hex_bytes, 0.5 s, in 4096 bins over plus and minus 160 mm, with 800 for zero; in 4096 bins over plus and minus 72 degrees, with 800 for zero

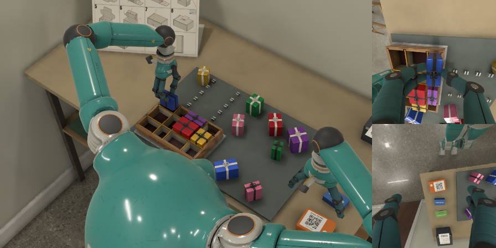R 259 1341 844, 0 100 0, -72 0 70, 126, tips 0 -75 146, 12 74 147, -12 74 147. L -157 1513 1391, -3 99 -15, 63 14 76, 25, tips 0 21 145, 12 -21 146, -12 -21 146. Base. Camera 1620, -5 77 64, 100 6 0

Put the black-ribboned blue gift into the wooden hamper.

8008008008008008000008008008008008008008008008007DB7CD91574E858802EB8800800800800800800800800800800800800
